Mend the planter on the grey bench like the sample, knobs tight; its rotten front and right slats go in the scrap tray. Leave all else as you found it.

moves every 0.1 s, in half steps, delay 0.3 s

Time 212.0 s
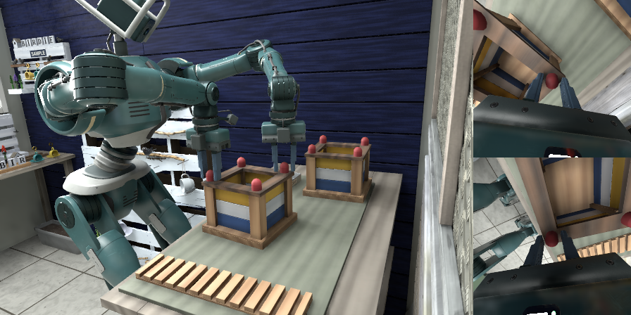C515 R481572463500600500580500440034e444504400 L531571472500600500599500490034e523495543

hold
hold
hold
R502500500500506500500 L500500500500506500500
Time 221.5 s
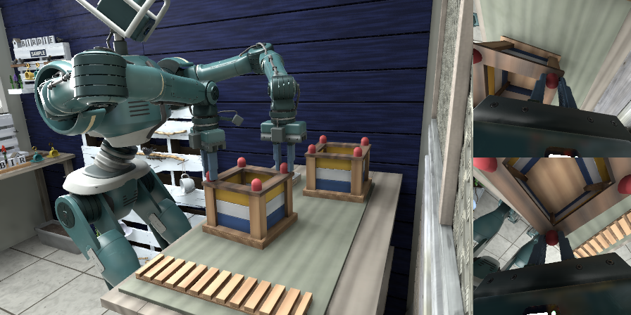C515 R481572463500600500541500409024e444503400 L531571472500600500582500442024e524498544

R500500500502614500500e498492500 L498500500502614500500
R500500500502614498500 L498500500502612500500
R500500500502612498500 L498500500502612502500e502510500
R500500500502612498500 L498500500504612502500
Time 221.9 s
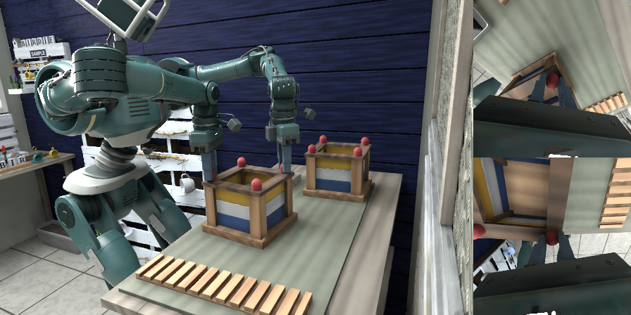C515 R481572463500600499460499408024e444501400 L531571472500600499511499401024e525500545

R500500500502612500500e498490502 L498500500502612500500
R500500498500612500500 L498500500502612500500e500504500
R500500498500612498500 L498500500502612500500
R500500498500612498500 L498500500502612500500
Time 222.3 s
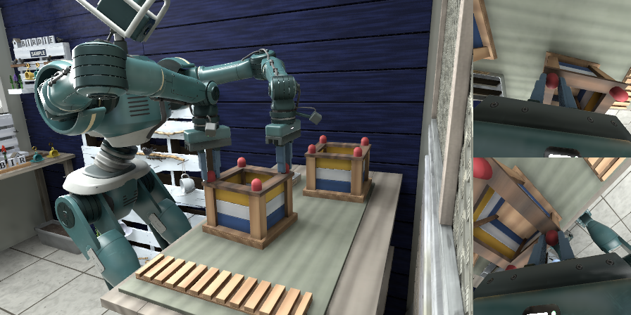C515 R481572464500600500405500468024e444500401 L531571472500600500434499425024e525503545

R500500498500614500500 L498500500502614500500
R500500500500614500500e500488504 L498500500502614500500e500504500
R500500500500612500500 L498500500502612500500
R500500500500612500500 L498500500502612500500
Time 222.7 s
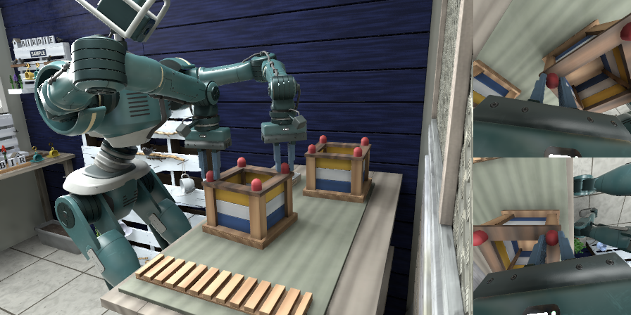C515 R481572464500600500413499549024e444498401 L531571472500600500400500498024e526505546

R500500500500612500500 L498500500502612500500e500502498
R500500500500612500500 L498500500502612500500
R500500500500612500500e500486504 L498500500502612502500
R500500500500612500500 L498500500502614502500
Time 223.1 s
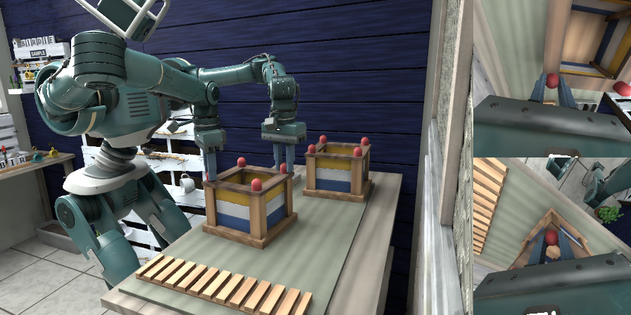C515 R481572463500600500478500597024e444496402 L531571472500600500432500573024e526507546

R500500500500612500500 L498500500502614502500
R500500500500612500500e500482506 L498500500502612502500e500504500
R500500500500612498500 L498500500502612500500
R500498500500612498500 L498498500502612500500
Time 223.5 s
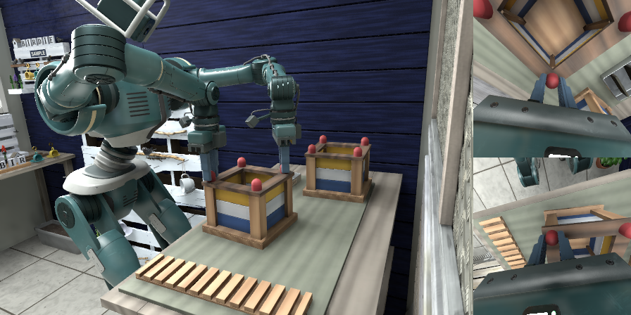C515 R481572463500600500548500588024e444493403 L531571472500600500498500600024e526508546

R500498500500610500500 L498498500502610500500e500504498
R500498500500598500500 L498498500502598500500
R500498500500580498500 L498498500502580500500
R500498500500548498500 L498498500502548500500
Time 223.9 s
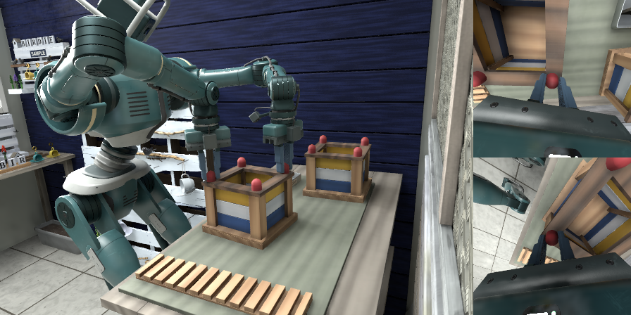C515 R481572463500600500599500513024e444490404 L531571472500600500579500561024e526509546

hold
hold
hold
R500498500500500500510 L498498500500500500510
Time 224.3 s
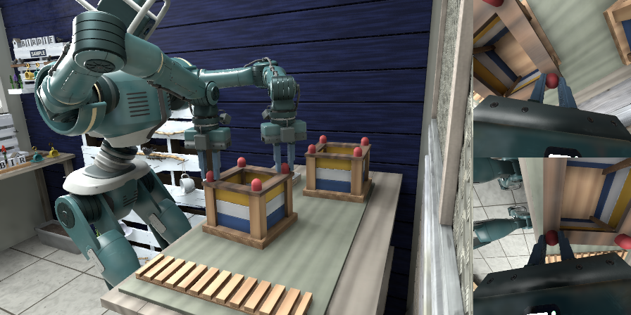C515 R481572463500600500594500466024e444488405 L531571472500600500599500517024e526510546

hold
hold
hold
R500502500500482498500e498496502 L502502500500482500500e502492498
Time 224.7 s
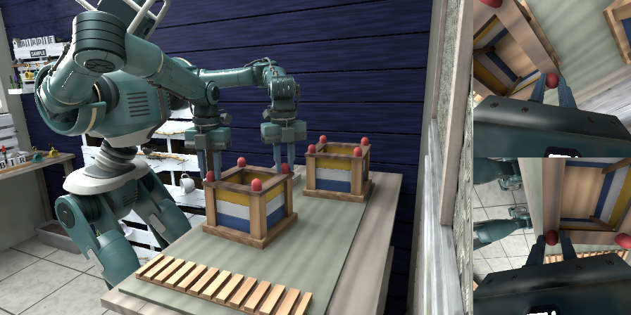C515 R481572463499600500594500465033e444488405 L531571472500600500599500517029e526510546

R500500500500452500500 L502500500500450500500
R500500500500422500500 L500498500500422500500
R500500500500402500500 L500500500500402500500
R500500500500392500500 L500502500500392498500e498490498
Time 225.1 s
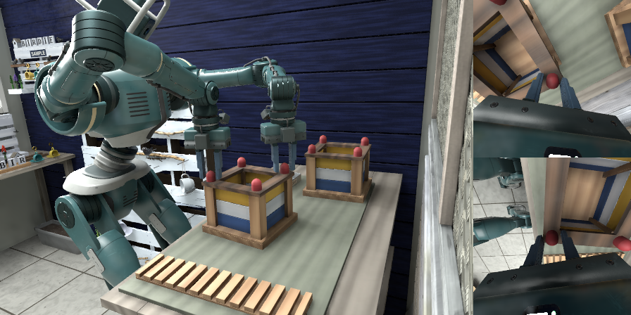C515 R481572463500600500597500475034e444488405 L531571472500600500596500526034e526510546

R500500500500388500500e500514494 L500500500498388498500
R500500500500388500500 L500498500498388500500
R500500500498388500500 L502498500500388500500
R500502500498388500500e500512494 L500502500500386500500
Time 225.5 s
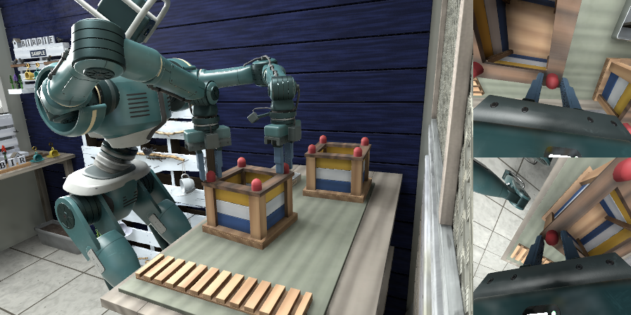C515 R481572463500600500589500546034e444491404 L531571472500600500554500584034e526509546

R500500500500388500500 L500500500500386498500
R500500500500388500500 L500500500500388500500e498490498
R500500500500388500500e500508498 L500500500500388500500
R500500500500388500500 L500500500498388500500
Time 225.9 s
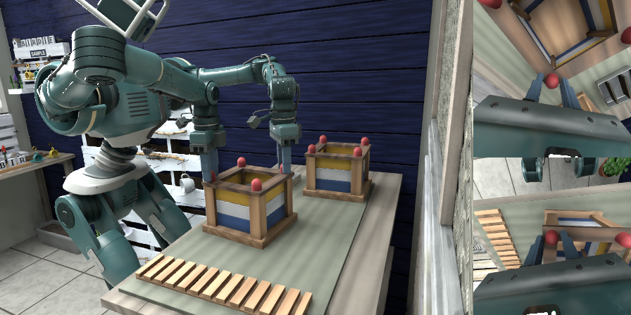C515 R481572463500600500535500593034e444493403 L531571472500600500484500599034e526507546

R500500500500388500500 L500500500498388498500
R500500500500388500500 L500500500500388500500
R500500500498388500500e500506498 L500500500500388500500e500492496
R500500500498386500500 L500500500500388500500
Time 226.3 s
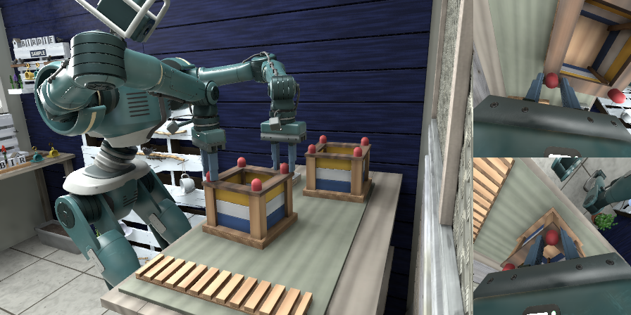C515 R481572463500600500446500584034e444496402 L531571472500600500411500545034e526505546

R500500500500386500500 L500500500498388500500e498488498
R500500498500388500500 L500500500500388500500
R500500500500388500500e498504496 L500500500500388500500
R500500500500388500500 L500500500500386498500
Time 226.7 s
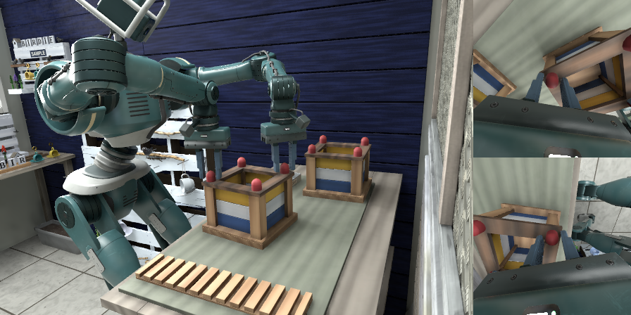C515 R481572464500600500401500516034e444498401 L531571472500600500406500465034e526504545

R500500500498388500500 L500500500498388498500e498488498
R500500500498388500500 L500500500498388500500
R500500500498388502500 L500500500498388500500
R500500500500388502500e500506500 L500500502500386500500e498488496
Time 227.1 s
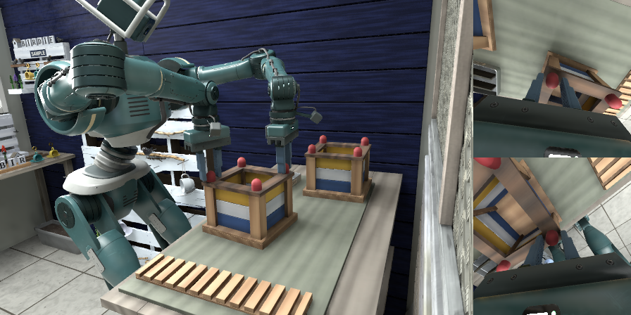C515 R481572463500600500422500438034e444500400 L531571472500600500464500407034e525503545

R500500500500388500500 L500500500500388500500
R500500500500388500500 L500498500500388498500e496486496
R500500500500388500500 L500500500500388498500e496486498
R500500500500394500500 L500500500498396500500e496484496
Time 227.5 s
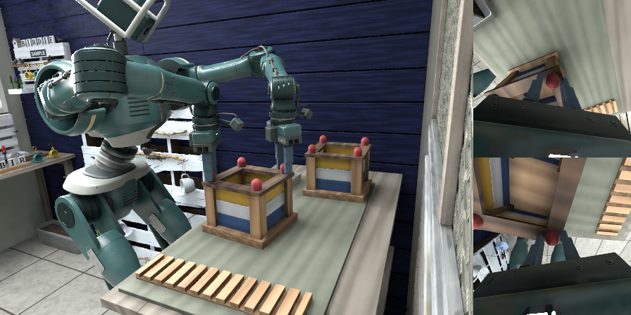C515 R481572463500600500493500400034e444501400 L531571472500600500545500411034e525500545

R500500500498408500500 L500500500498408500500
R500500500498436500500 L500500500500434500500
R500498500500470500500 L500498500500470500500
R500498500 L500498500
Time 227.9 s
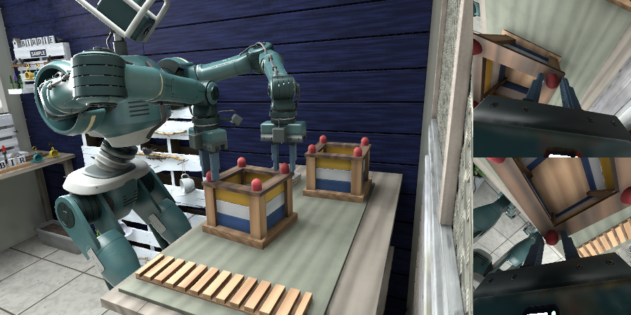C515 R481572463500600500567500425034e444503400 L531571472500600500595500469034e524497544

hold
hold
R500500500500500500482 L500500500500500500482
hold
hold
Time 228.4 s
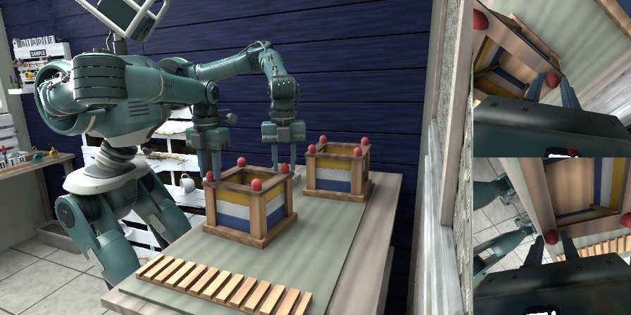C515 R481572463500600500581500441034e444503399 L531571472500600500599500490034e524496544

hold
hold
R500504500500502500492 L500504500500500500492
R500508500 L500506500
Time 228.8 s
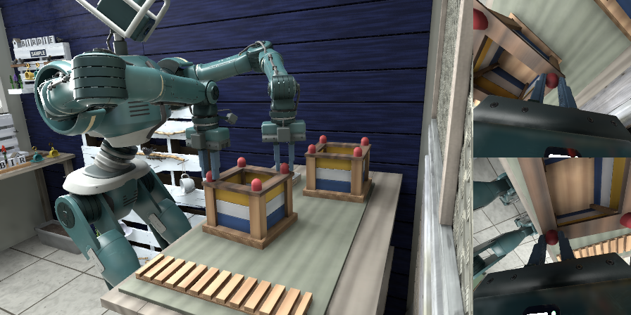C515 R481572463500600500581500441024e444503399 L531571472500600500599500490024e524496544

R500508500500500500500 L500508500
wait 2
R500508500500532500500 L498508500500532500500
R500508500500566500500e502496502 L498508500500566500500e502508500
R500508500500590500500e502494502 L498508500502592500500e502510500
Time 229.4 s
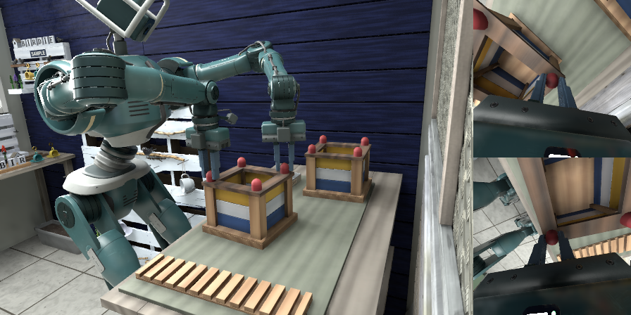C515 R481572463500600500580500441024e444503399 L531571472500600500599500490024e524496544

R502508500500604500500e502496502 L498508500502606500500e504516502
R502508500500612500500e500496502 L498508500502614502500e504514504
R502508500500614500500e500496502 L498508500502614502500e504514502
R502508500500614500500e500498500 L498508500502614502500e504516502
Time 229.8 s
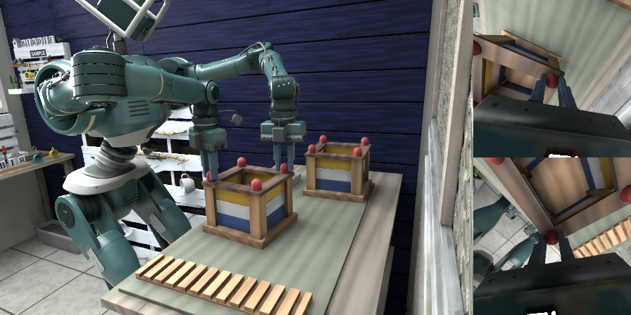C515 R481572463500600500558500419024e444502400 L531571472500600500591500460024e524498544

R502508500500614498500e500498500 L498508500502614502500e504516502
R500508500500614498500e500496500 L498508500502614502500e502512500
R500508500502612500500e498496498 L498508500504612502500
R500508500502600500500e500498500 L498506500504600502500
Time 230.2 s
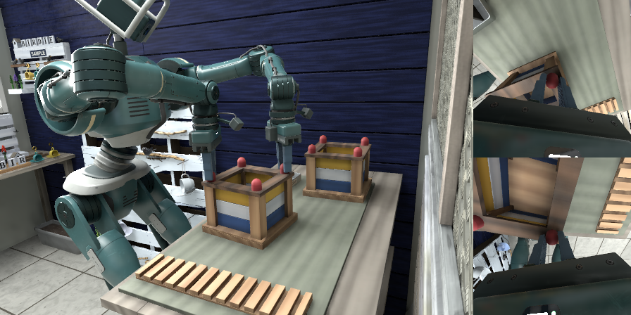C515 R481572463500600500471500404024e444501400 L531571472501600499522499403024e525500545

R500508498500584500500e500498500 L498506500502582502500
R500506498500552500500 L500506500500552500500
hold
hold
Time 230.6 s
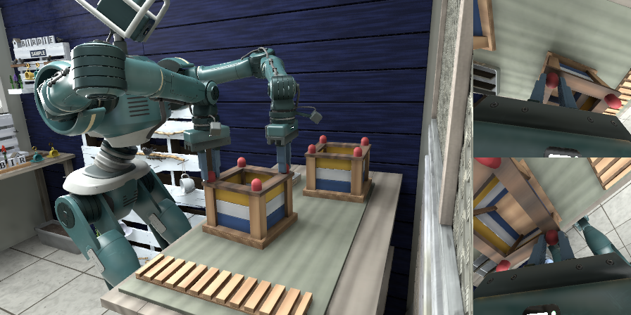C515 R481572464500600500412500453024e444500400 L531571472500600500448500415025e525502545

hold
R500506500500536500500 L498506500502536502500
R500506500500572500500 L498506500502570502500
R500504500502596500500 L500506500500594500500
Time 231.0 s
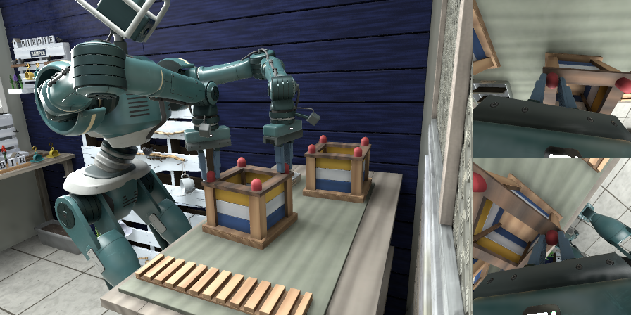C515 R481572463500600500404500473024e444500401 L531571472500600500430500428024e525503545

R500504498502606500500e500492502 L500504498500608500500e500506502
R500504498500602500500 L498504500502604500500
R500502500500584500500 L498504500502584500500
R500502500500552500500 L498504500500552500500
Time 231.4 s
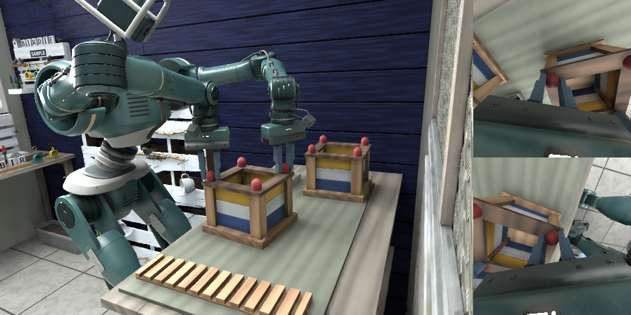C515 R481572464500600500401500514025e444499401 L531572472500600500407500462025e526505546

hold
hold
R500502498500502500500
R500502498500502500519 L498502500502502500519
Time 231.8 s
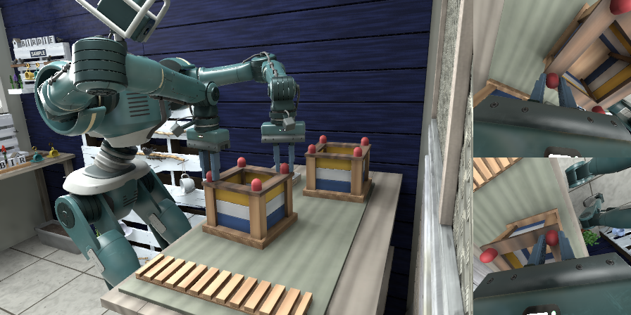C515 R481573464500600500424500565024e444498401 L531572472500600500402500517025e526506546

hold
hold
hold
R500498502 L500498500
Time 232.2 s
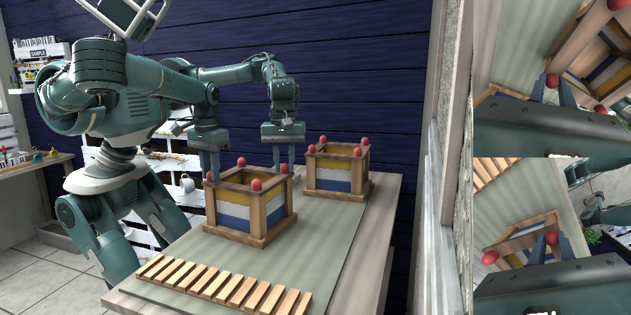C515 R481573463500600500427500568030e444498401 L531572472500600500402500522030e526506546

R500488502 L500488500
R500472500 L500472500
R496446494 L500446506
R492426484 L496428516e498464520
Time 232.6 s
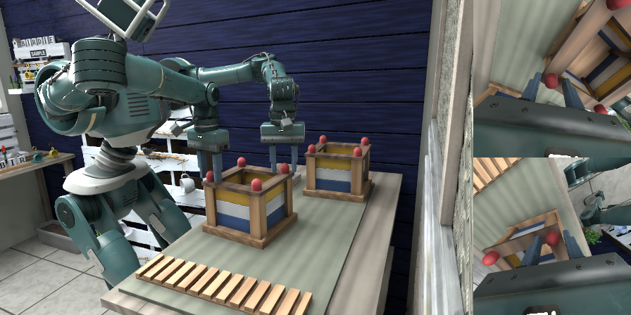C515 R481572463500600500427500568043e444498401 L531572472500600501403500522043e526506545

R480424458 L488426542e500460546
R470434432 L480438572e500462574
R460456410 L474462596500500502500
R455478398e390510449 L467482610
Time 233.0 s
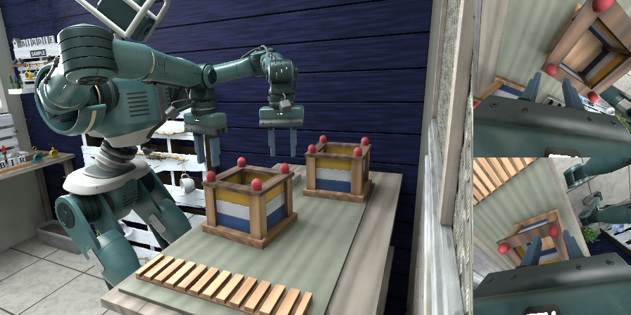C515 R480560461500600500427500568043e440493400 L530559474501600500403500522043e525501548

R453492396e390518457 L465496616
R456498406e400524467 L465500618
R470502432 L467502614
R482502458 L469500606
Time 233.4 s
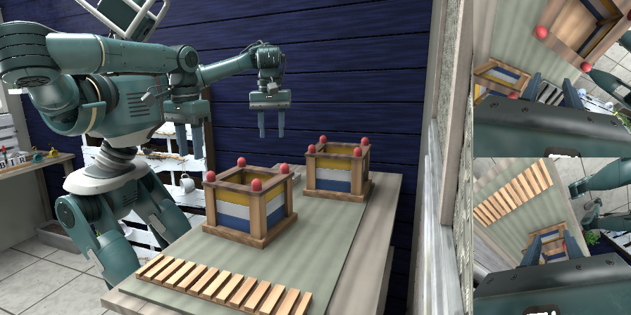C515 R471552441500600501427500568043e420492390 L524552495500600500403500522043e525496567

R492502482 L478500580
R498502494 L486502552
L494502526
hold
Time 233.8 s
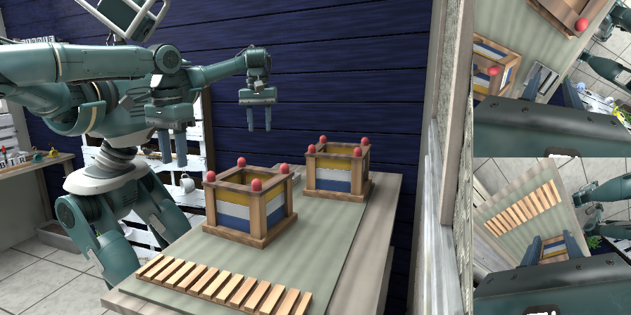C515 R465552428500600500427500568043e404496385 L517552519500600500403500522043e520498591

hold
hold
hold
hold
hold
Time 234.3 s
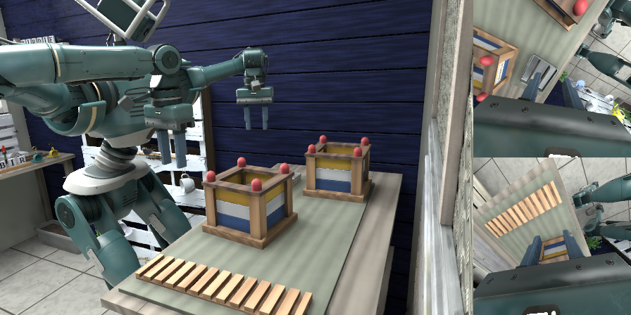C515 R465552428500600500427500568043e404496385 L516552523500600500403500522043e517500598

R500502500
hold
hold
hold
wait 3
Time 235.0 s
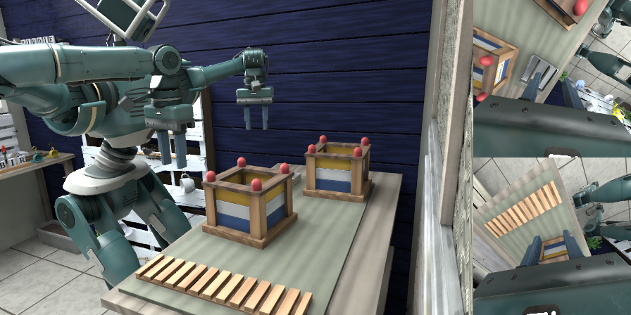C515 R465552428500600500427500568043e404496385 L516552523500600500403500522043e517500598

hold
hold
hold
hold
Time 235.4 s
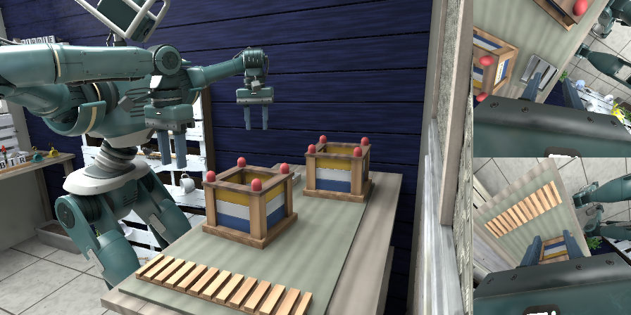C515 R465552428500600500427500568043e404496385 L516552523500600500403500522043e517500598

hold
hold
hold
hold
